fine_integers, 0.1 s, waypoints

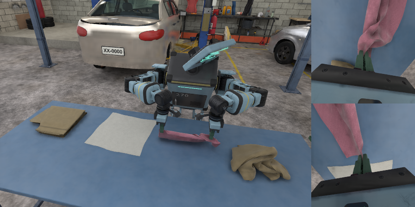R 593 -125 918, 0 0 -100, 100 1 0, 3. L 587 144 920, -1 0 -100, -100 -1 1, 3. Base. Camera 1420 2 1588, -84 -17 -51, -21 98 2
59265,-12475,91849,22138,22270,-30,257,58659,14440,91968,22254,-22090,-96,323,0,0,0

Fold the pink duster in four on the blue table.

58282,-12528,94233,22241,22299,3,0,57407,14687,94303,22386,-21914,-189,0,-7,60,6
